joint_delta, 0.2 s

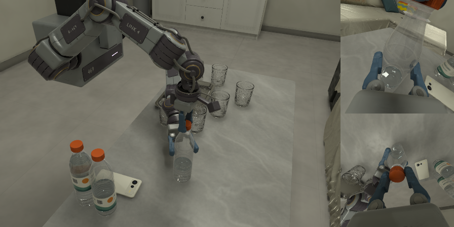R joints 137 -12 -19 79 -40 -55 33, 473 -200 227, 0 0 -100, -9 -100 0, 30. L joints 89 -12 42 67 -24 24 -67, 472 -197 123, 54 -82 -21, -84 -55 -1, 60. Torso joints 121. Base. Camera 649 -804 701, -28 77 -58, 93 37 3

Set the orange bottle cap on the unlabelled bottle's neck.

R518528565520617482751470 L502501500504500503499494 B500500500
